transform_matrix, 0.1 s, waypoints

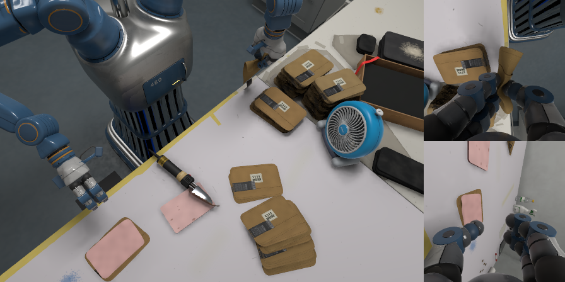R 401 -409 904, 88 -1 -47, 47 -1 88, 30, tips 0 -27 116, 15 25 117, -16 26 117. L 405 235 947, 0 0 -100, -100 7 0, 0, tips 0 23 114, 15 0 116, -15 1 115. Camera 705 -346 1626, -27 34 -90, 69 72 6
right matrix: 0.014 0.472 0.882 0.401 1.000 -0.008 -0.012 -0.409 0.001 0.882 -0.472 0.904; gripper: 0.030; thumb: 0.000 -0.027 0.116; index: 0.015 0.025 0.117; middle: -0.016 0.026 0.117
left matrix: -0.068 -0.998 0.001 0.405 -0.998 0.068 0.002 0.235 -0.002 -0.001 -1.000 0.947; gripper: 0.000; thumb: 0.000 0.023 0.114; index: 0.015 0.000 0.116; middle: -0.015 0.001 0.115

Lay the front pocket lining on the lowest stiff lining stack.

right matrix: 0.014 0.472 0.881 0.401 1.000 -0.008 -0.012 -0.409 0.001 0.881 -0.472 0.902; gripper: 0.031; thumb: 0.000 -0.028 0.116; index: 0.015 0.026 0.117
left matrix: 0.010 -1.000 -0.001 0.490 -1.000 -0.010 0.001 0.251 -0.001 0.001 -1.000 0.877; thumb: 0.000 0.022 0.113; index: 0.015 0.001 0.115; middle: -0.015 0.001 0.114
